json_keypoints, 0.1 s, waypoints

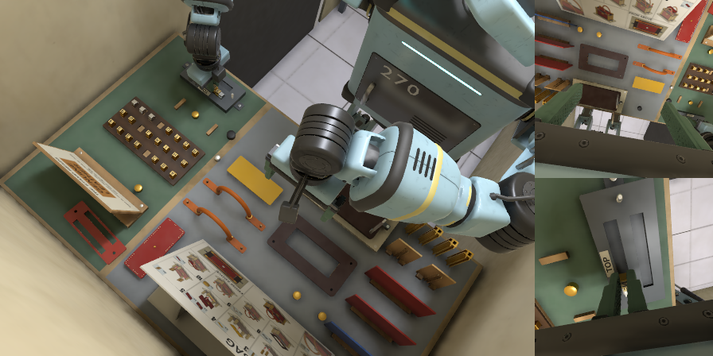R 227 -467 47, -10 1 -100, -100 2 10, 10. L 459 -60 398, 0 0 -100, 0 -100 0, 110. Base. Camera 729 6 1115, -33 -16 -93, -62 78 9
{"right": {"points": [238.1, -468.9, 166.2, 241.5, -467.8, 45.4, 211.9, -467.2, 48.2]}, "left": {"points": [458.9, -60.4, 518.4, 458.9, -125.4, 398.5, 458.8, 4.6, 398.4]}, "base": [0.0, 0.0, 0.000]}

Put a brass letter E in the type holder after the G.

{"right": {"points": [237.4, -469.3, 162.7, 236.6, -468.2, 42.3, 216.7, -467.8, 44.1]}, "left": {"points": [458.7, -60.5, 519.0, 458.8, -125.6, 399.0, 458.6, 4.4, 399.0]}, "base": [-0.5, -0.3, 0.000]}
